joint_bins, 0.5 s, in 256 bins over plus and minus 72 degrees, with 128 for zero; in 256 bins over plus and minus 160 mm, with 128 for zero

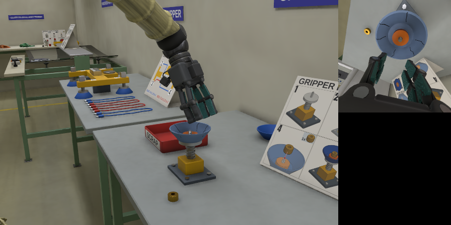R joints 134 19 41 100 -77 -70 -64, 808 -137 195, 28 -36 -89, 80 60 1, 50. Torso joints 591. Camera 585 -1043 458, 14 95 -27, 99 -15 -3

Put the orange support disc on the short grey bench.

129 124 128 132 126 127 138 121 128
